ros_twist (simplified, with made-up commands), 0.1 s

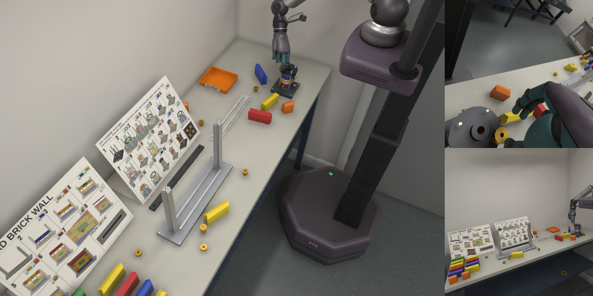R 427 -61 175, 0 0 -100, -58 82 0, 36, tips 15 21 125, 23 72 125, 6 72 125, -10 40 66, -21 39 59. Base. Camera -60 1315 1258, 33 -56 -76, -86 -51 0

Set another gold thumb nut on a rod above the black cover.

twist: {linear: {x: -0.045, y: 0.221, z: -0.019}, angular: {x: -0.01, y: 0.00, z: -0.82}}
gripper: {position: 0.036}
thumb: {thumb_x: 0.000, thumb_y: 0.000, thumb_z: 0.000}
index: {index_x: 0.000, index_y: 0.000, index_z: 0.000}
middle: {middle_x: 0.000, middle_y: 0.000, middle_z: 0.000}
ring: {ring_x: 0.000, ring_y: 0.000, ring_z: 0.000}
little: {little_x: 0.000, little_y: 0.000, little_z: 0.000}
cmd_vel: {linear: {x: 0.000, y: 0.000}, angular: {z: 0.00}}
